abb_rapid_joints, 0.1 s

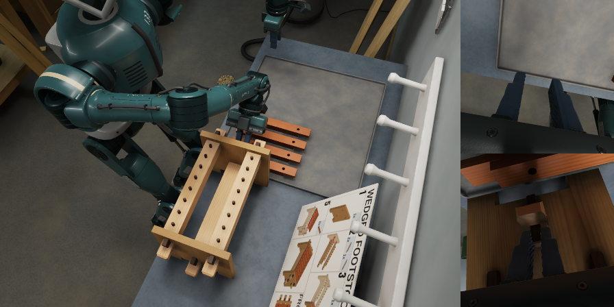R joints 100 -7 -125 81 100 -102 -10, 422 -77 917, 0 -71 -70, 100 1 0, 11. L joints 86 70 -80 114 91 -97 43, 401 321 997, 0 1 -100, -3 -100 -1, 30. Torso joints 402. Base. Camera 663 -594 1863, -24 46 -86, 93 37 -7
T_ROB_R: MoveAbsJ [100.4,-6.8,-124.7,80.8,100.4,-101.7,-9.9], vmax, fine, tool0;
T_ROB_R: g_MoveTo 10.8;
T_ROB_L: MoveAbsJ [86.1,70.0,-80.0,114.4,91.0,-96.7,42.7], vmax, fine, tool0;
T_ROB_L: g_MoveTo 29.9;
Set_torso [401.8];
Set_base [0.0,0.0,0.0];

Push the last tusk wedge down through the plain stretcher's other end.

T_ROB_R: MoveAbsJ [100.4,-5.9,-125.0,81.7,100.1,-101.3,-9.8], vmax, fine, tool0;
T_ROB_R: g_MoveTo 0.0;
T_ROB_L: MoveAbsJ [86.1,69.9,-80.0,114.3,91.0,-96.8,42.6], vmax, fine, tool0;
